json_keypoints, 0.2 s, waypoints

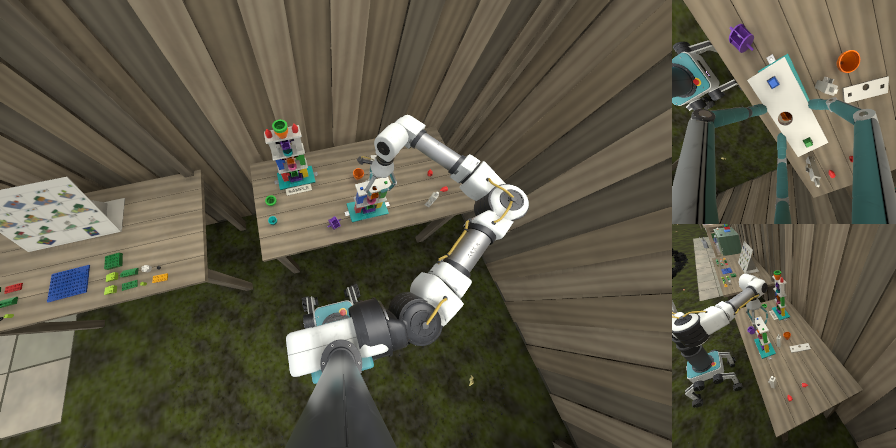R 545 -295 241, 1 0 -100, 54 -84 1, 62, tips 0 -35 198, 41 24 200, -27 12 198. Base. Camera 112 -22 1082, 35 -8 -93, -23 -97 0
{"arm": {"points": [543.7, -294.2, 361.3, 522.8, -260.1, 240.9, 567.2, -329.2, 241.7], "thumb": [0.0, -34.9, 197.7], "index": [41.4, 23.6, 199.7], "middle": [-27.5, 11.7, 197.5]}, "base": [0.0, 0.0, 0.000]}

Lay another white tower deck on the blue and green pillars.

{"arm": {"points": [544.9, -294.3, 354.9, 526.9, -266.3, 234.8, 563.8, -322.8, 235.0], "thumb": [0.0, -23.3, 196.2], "index": [15.5, 5.3, 194.6], "middle": [-13.1, 11.0, 194.6]}, "base": [0.1, 0.3, 0.000]}
